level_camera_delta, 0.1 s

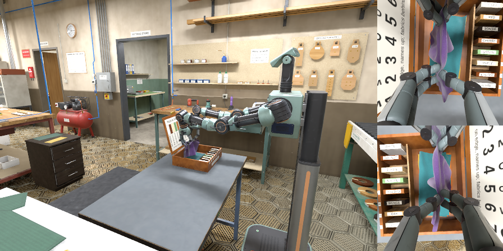R 35 502 1568, -14 95 -29, -90 0 43, 0, tips 0 -4 147, 12 8 148, -12 7 147. L -16 503 1465, 13 96 27, 90 0 -43, 0, tips 0 6 143, 12 -7 145, -12 -6 145. Base. Camera 1458, 0 24 97, 100 0 0

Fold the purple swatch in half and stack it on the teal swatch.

R500500501t500514493i500489495m500489495 L500501501t500493497i500507497m500506497 B500500500
